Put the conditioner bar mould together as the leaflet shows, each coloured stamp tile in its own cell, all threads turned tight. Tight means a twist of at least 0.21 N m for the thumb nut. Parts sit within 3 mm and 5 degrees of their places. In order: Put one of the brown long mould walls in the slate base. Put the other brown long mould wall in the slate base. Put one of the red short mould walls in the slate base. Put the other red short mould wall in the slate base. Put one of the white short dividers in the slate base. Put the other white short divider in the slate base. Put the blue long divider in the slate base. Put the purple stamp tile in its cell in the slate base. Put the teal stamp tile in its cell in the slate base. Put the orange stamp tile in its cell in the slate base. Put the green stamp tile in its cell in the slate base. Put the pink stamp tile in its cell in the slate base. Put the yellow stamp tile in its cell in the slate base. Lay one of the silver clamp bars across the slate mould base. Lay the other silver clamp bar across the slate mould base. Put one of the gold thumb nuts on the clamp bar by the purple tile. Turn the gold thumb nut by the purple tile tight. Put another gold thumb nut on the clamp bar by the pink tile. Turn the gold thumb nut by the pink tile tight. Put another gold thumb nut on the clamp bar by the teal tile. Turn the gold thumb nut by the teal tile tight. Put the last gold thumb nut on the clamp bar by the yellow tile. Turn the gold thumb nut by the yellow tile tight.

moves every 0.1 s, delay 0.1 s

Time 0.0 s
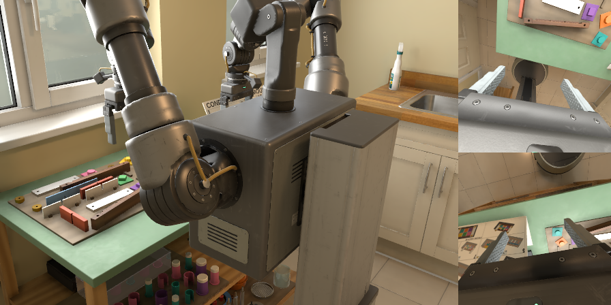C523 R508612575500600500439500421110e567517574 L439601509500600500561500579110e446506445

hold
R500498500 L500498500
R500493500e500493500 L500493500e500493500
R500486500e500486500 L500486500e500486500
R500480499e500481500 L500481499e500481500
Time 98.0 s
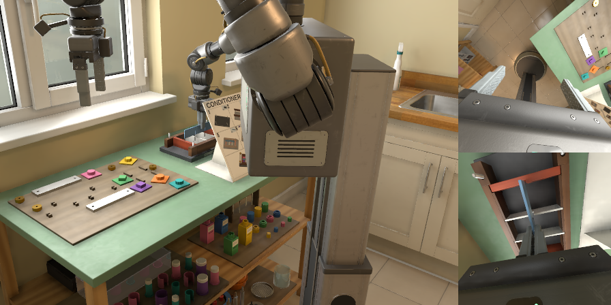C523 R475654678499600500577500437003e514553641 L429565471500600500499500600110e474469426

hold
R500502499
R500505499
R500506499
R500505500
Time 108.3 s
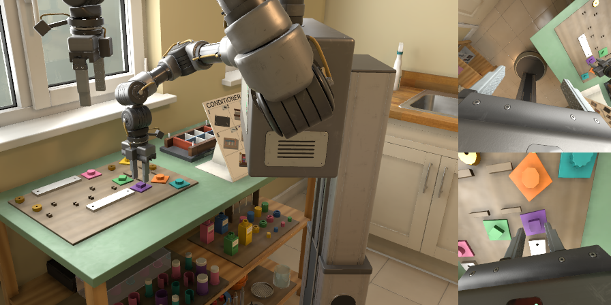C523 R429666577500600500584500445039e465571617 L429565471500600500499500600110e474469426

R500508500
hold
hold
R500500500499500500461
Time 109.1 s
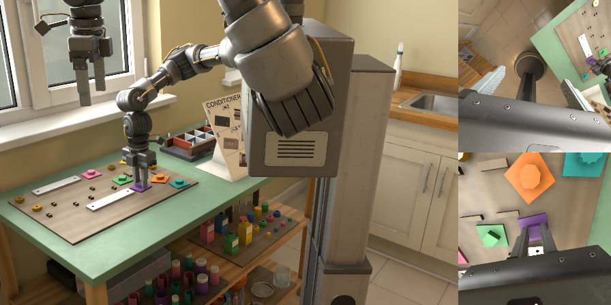C523 R429671577500600499584500445023e465573617 L429565471500600500499500600110e474469426

hold
R500494499
R500488500
R501481503
R504475506
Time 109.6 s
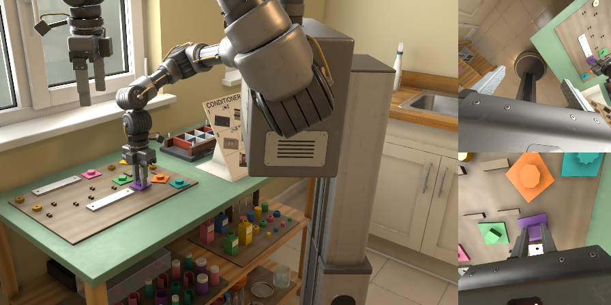C523 R429668577500600499584500445023e465572617 L429565471500600500499500600110e474469426

R510475517
R517479531500501500500
R524483543500502500500
R528486552500502500500e543481526
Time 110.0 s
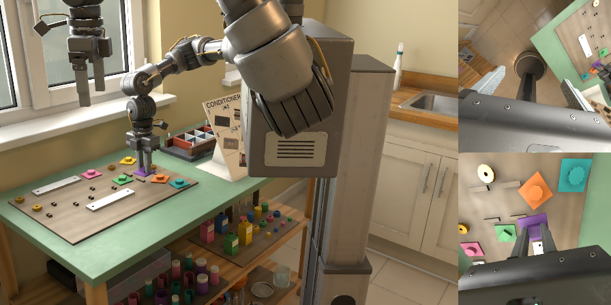C523 R432658584499600500583500445023e472565624 L428565471500600500499500600110e474469426

R530488556500502500500
R530488556500502500500
R530489555500502499500
R530489555501502499500
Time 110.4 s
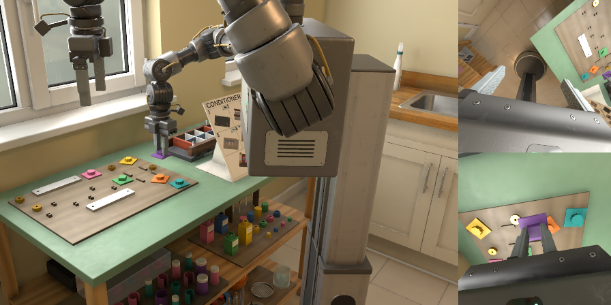C523 R444652609499600499582500442023e493558636 L429565472500600500499500600110e474469426

R530489556501502500500
R530489556500502500500
R531489556500503500500
R530491555
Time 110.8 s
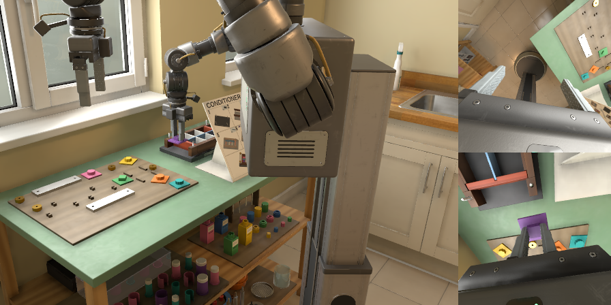C523 R457648634500600499580500440023e511552640 L429565471500600500499500600110e474469426

R526499548501502500500
R521507539501502500500
R514517528
R508523517
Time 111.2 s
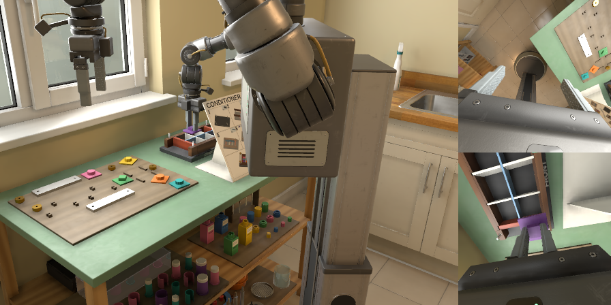C523 R468647655500600499578500437023e520550641 L429565471500600500499500600110e474469426

R503520507
R502514502
R501507499
R500501499500501500500
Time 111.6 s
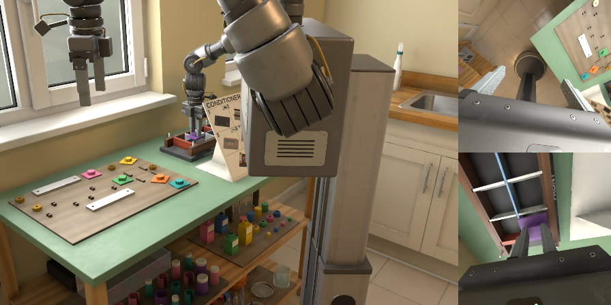C523 R470656660500600500578500437023e518552641 L429565472500600500499500600110e474469426

hold
hold
R500503500
R500507499500501500500
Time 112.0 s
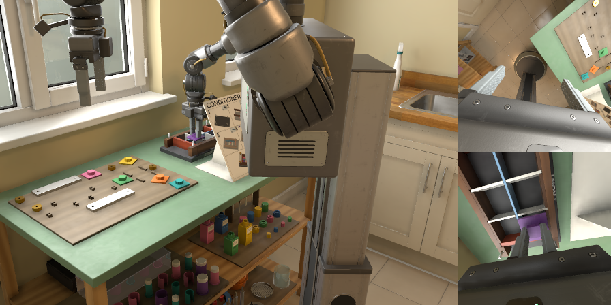C523 R470656660500600500577500436023e517552641 L429565471500600500499500600110e474469426

R500507499
R500505500
R500503500
R500503499
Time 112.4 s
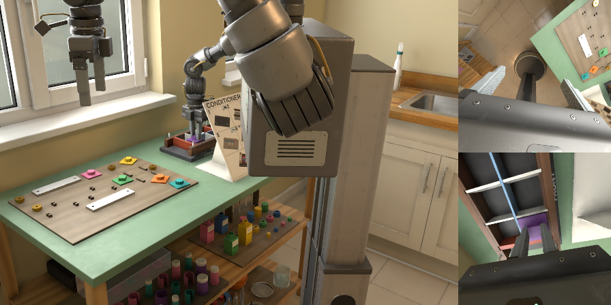C523 R470659660500600500577500436023e516553641 L429565471500600500499500600110e474469426

R500502499
hold
hold
R501502500
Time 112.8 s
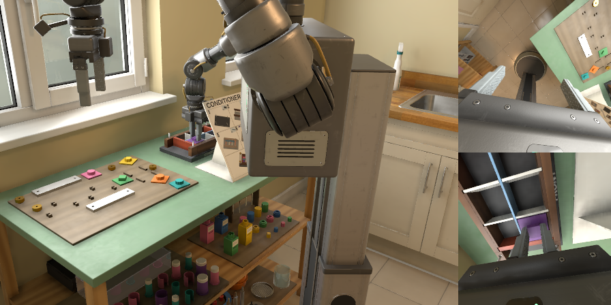C523 R470660660500600500577500436023e516553641 L429565471500600500499500600110e474469426

R500504500
R500507500
R500510500
R500512500
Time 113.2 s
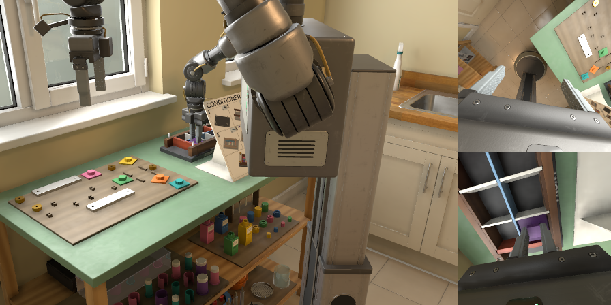C523 R470662660500600500577500436023e515554641 L429565471500600500499500600110e474469426

R500513500
R500510499
R500505499
R501502500
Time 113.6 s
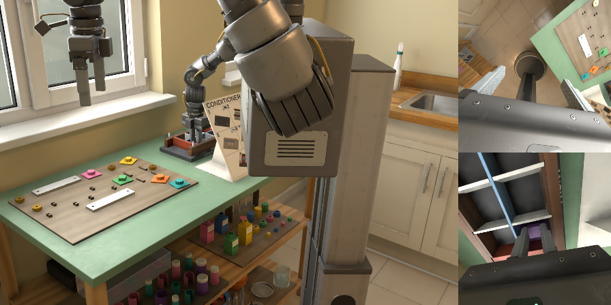C523 R470667660500600500577500436023e512556640 L429565472500600500499500600110e474469426

hold
R500500500
hold
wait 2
R500500500500500500510
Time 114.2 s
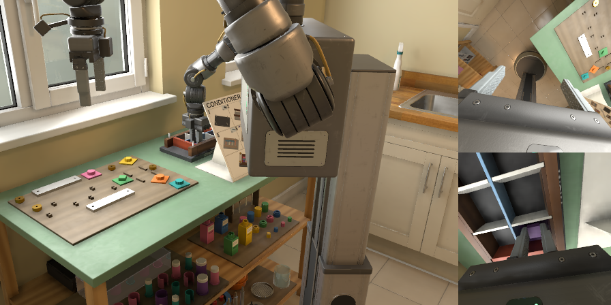C523 R470668660500600500577500436023e512556640 L429565471500600500499500600110e474469426

R500500500500500500505
hold
hold
R500497499
R500493499
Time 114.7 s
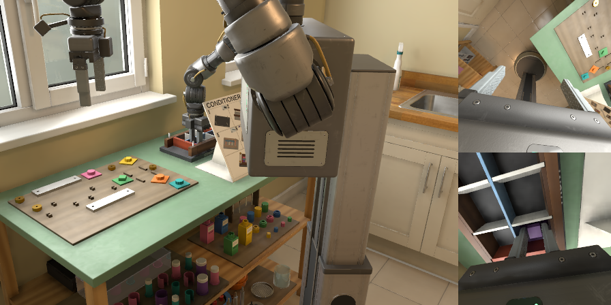C523 R470668660500600500577500436028e512556640 L429565471500600500499500600110e474469426

R500484500
R501474500
R498468496
R495468490
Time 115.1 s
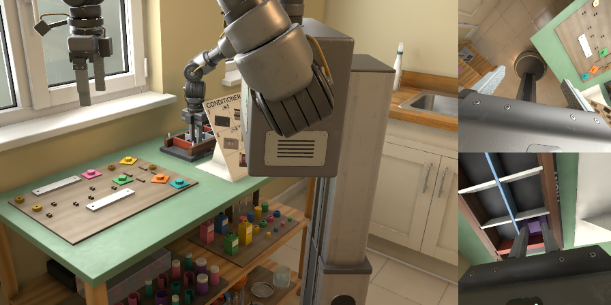C523 R470661660500600500577500436028e515553641 L429565472500600500499500600110e474469426

R490474480500501500500
R483483469500502500500
R477493458500502499516
R473501451499502499500
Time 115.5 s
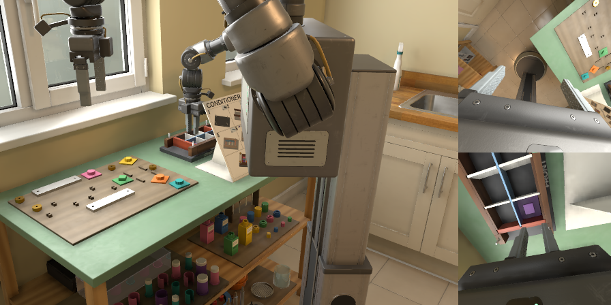C523 R466650651499600500576501435028e518550641 L429565471500600500499500600110e474469426

R472506447499502500500
R472508444500503500500e467509496
R475508444500503500500e463509494
R478508442500502500500e463510492
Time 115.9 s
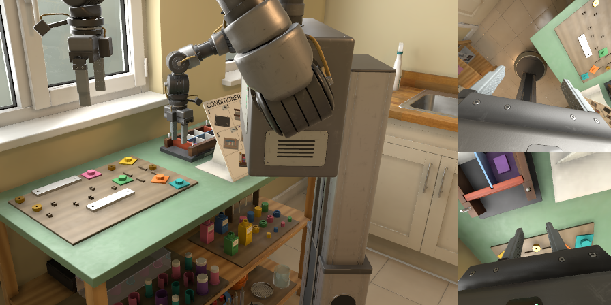C523 R455651629500600500573500432044e507554640 L429565471500600500499500600110e474469426

R486508442499502500500e466510491
R495508444499502500500e471509491
R506507449500502500500e478511492
R518507455500502500500e486511494
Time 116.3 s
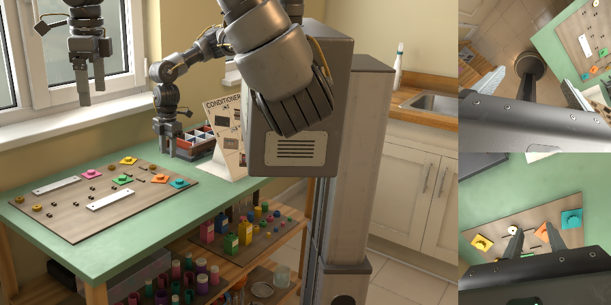C523 R449655603500600500571500429044e492558635 L428565471500600500499500600110e474469426

R523508463499502500500e491510495
R522510470e492511495
R516511480e493509495
R508511489500501500500
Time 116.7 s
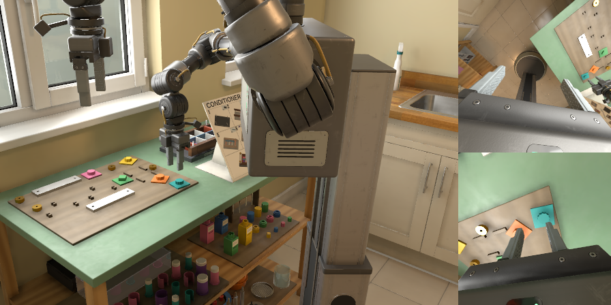C523 R458659586500600500569500428044e487563633 L429565471500600500499500600110e474469426

R503508495
R501504499
hold
hold
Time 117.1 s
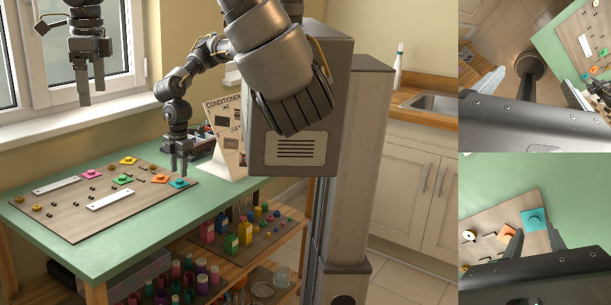C523 R460662584500600500568500427044e485565632 L428565471500600500499500600110e474469426

hold
R501504501
R501510501
R501516501
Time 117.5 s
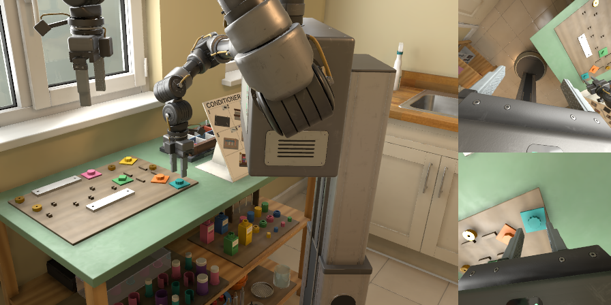C523 R460663584500600500568500427044e486566632 L429565471500600500499500600110e474469426

R500518500
R501514500
R500508500499501500500
hold
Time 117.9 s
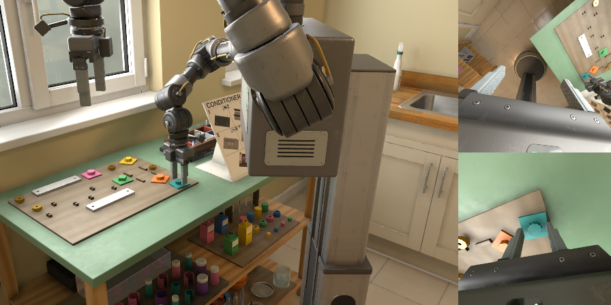C523 R461670584500600500568500427044e485569631 L429565471500600500499500600110e474469426

R500500500500500500500
hold
R500499499500500500460
R500499499500500500460
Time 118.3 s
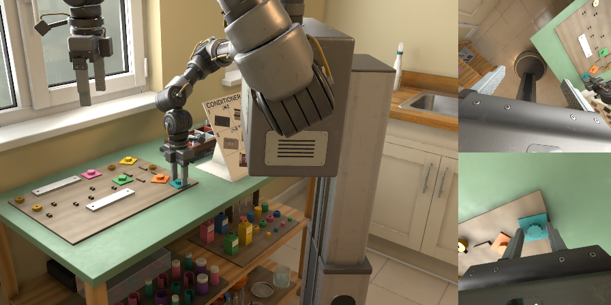C523 R461671584500600500568500427044e485569631 L429565471500600500499500600110e474469426

R500500500500500500460
R500500500500500500468
hold
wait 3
R500495500
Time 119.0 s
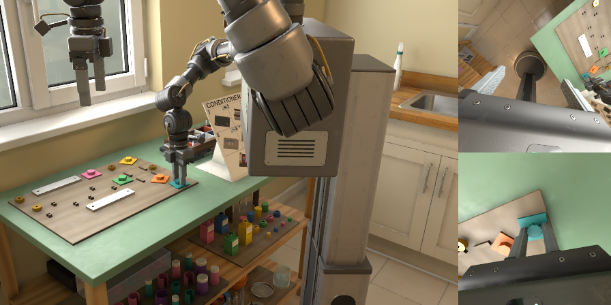C523 R461671584500600499568500426028e485569631 L429565471500600500499500600110e474469426

R500488500
R500478501
R499470503
R493468512
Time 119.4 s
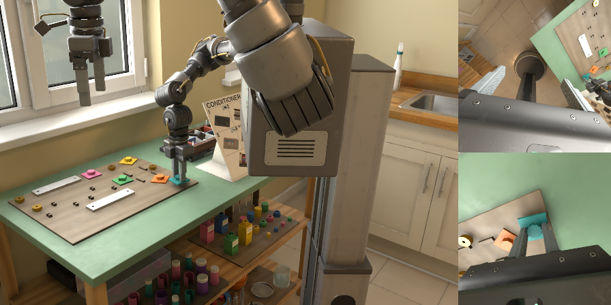C523 R461665584500600499568500426028e486567632 L429565471500600500499500600110e474469426

R487471522500499500500
R479477535500498500500
R475485545
R479491552500498500500
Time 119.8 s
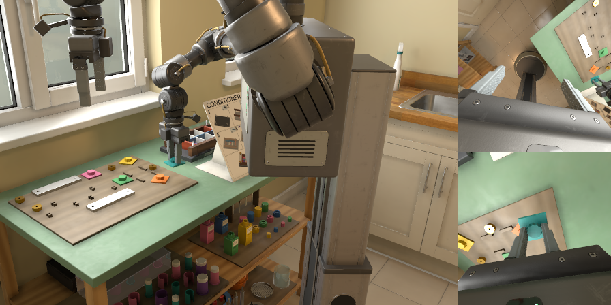C523 R455653593500600499569500428028e492559635 L429565471500600500499500600110e474469426

R487494555501498500500
R500494558501498500500
R513493559501498500500
R523493559501498501500
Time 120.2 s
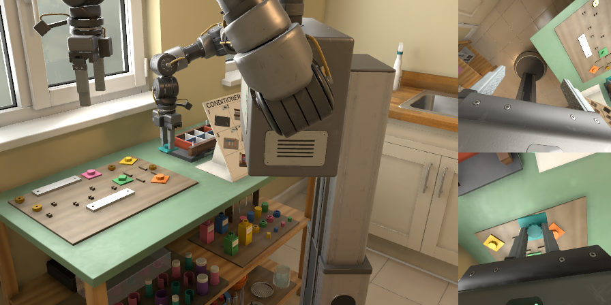C523 R448650617501600499571499430028e499556638 L428565471500600500499500600110e474469426

R529494556500498501500
R533494553500498500500
R536494552501498500500
R538494551501498500500
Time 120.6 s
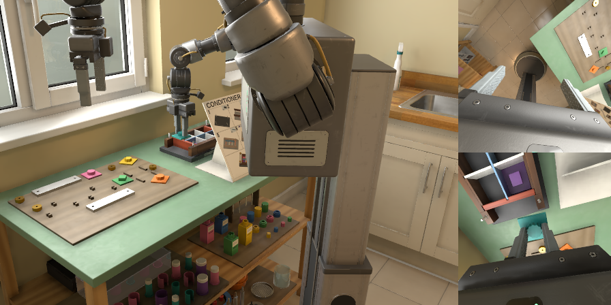C523 R459647642500600499573499432028e514551641 L429565472500600500499500600110e474469426

R539494550500498500500
R540495549500498500500e520497500
R538497548501498500500e513500500
R533503542501498500500
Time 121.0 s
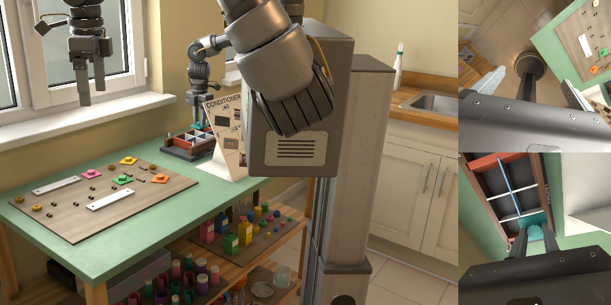C523 R476645665500600499575499434028e525548641 L429565471500600500499500600110e474470426

R528511535501498500500
R520520524
R511524515
R505521506
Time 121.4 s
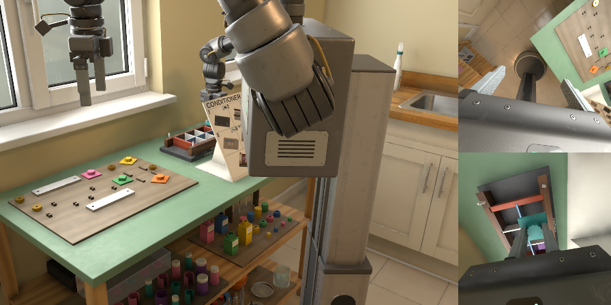C523 R488649681500600499577500436028e524549641 L429565472500600500499500600110e474469426

R502514501
R500506499
R500501499
hold
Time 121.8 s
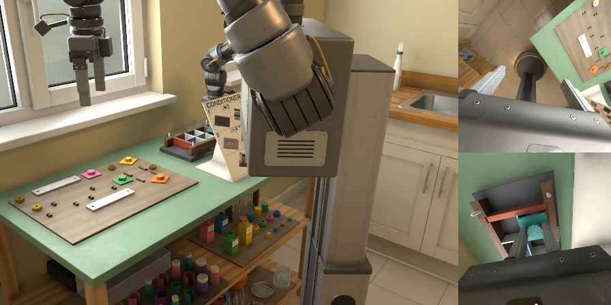C523 R489656683500600500577500436028e521552641 L429565472500600500499500600110e474469426

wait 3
R500500500
hold
hold
R499504499
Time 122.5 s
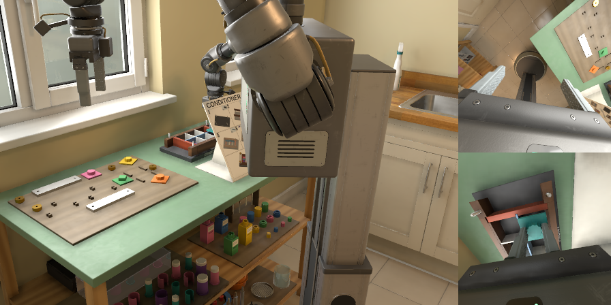C523 R489656683500600500577500436028e521552641 L429565471500600500499500600110e474469426

R499507499
R500506499
R500504500
R500504500
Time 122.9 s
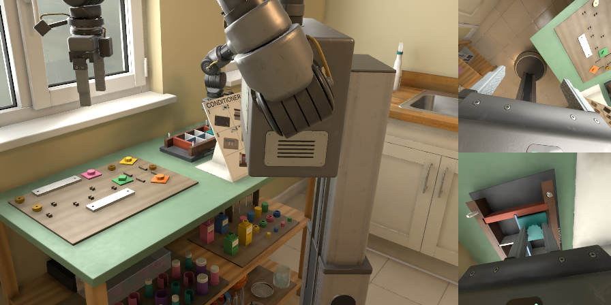C523 R489658683500600500577500436028e520552641 L429565471500600500499500600110e474469426

R500504500
hold
hold
hold
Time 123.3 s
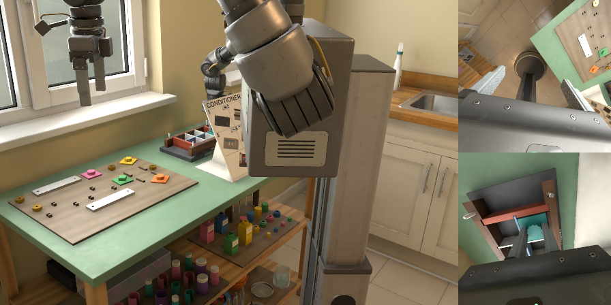C523 R489660683500600500577500436028e518553641 L429565471500600500499500600110e474469426

R501502499
R501504499
R500507500
R499510500
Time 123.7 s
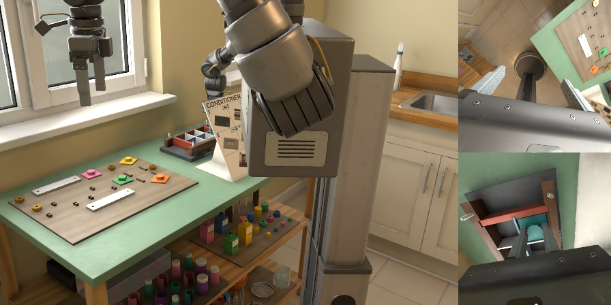C523 R489661683500600500577500436028e518554641 L429565471500600500499500600110e474469426

R500513500
R500513499
R500509500
R500505500
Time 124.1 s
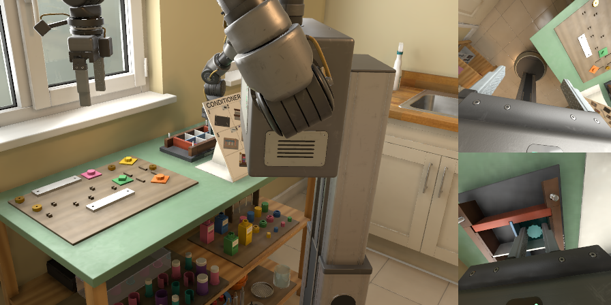C523 R489667683500600500577500436028e515556641 L429565472500600500499500600110e474469426

hold
R500501499
hold
hold
R500501500500500499510
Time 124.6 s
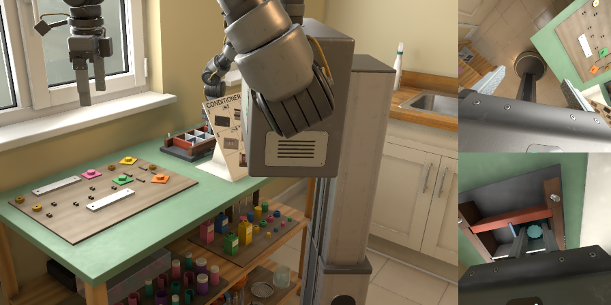C523 R489667683500600500577500436028e514557641 L429565471500600500499500600110e474469426

R500501500500501499505
hold
hold
hold
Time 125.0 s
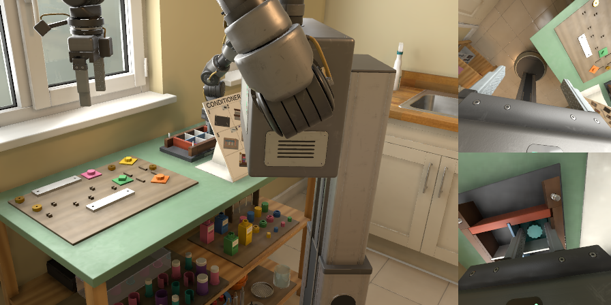C523 R489668683501600500576499436034e514557640 L429565471500600500499500600110e474469426

hold
R501497499
R500492499
R500483500
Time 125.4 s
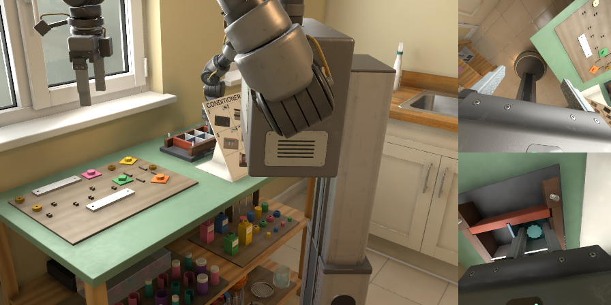C523 R489667683501600500577499436033e514557641 L429565471500600500499500600110e474469426

R500473500
R497468496500499501500
R493468489500497500500
R486472479500495500500
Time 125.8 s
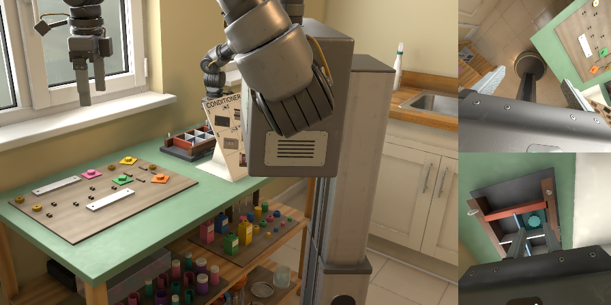C523 R488655682500600500577500436033e520552641 L429565472500600500499500600110e474469426

R477481469500493500500
R470490459499492500509
R466498453499491499500
R464502449500490500500
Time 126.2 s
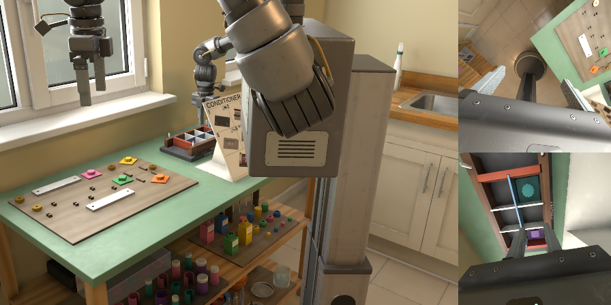C523 R478648667500600500584500445033e525548641 L429565471500600500499500600110e474469426

R464504447500490500500
R467504446499491500500
R468504444499490500500
R471503445499490500500
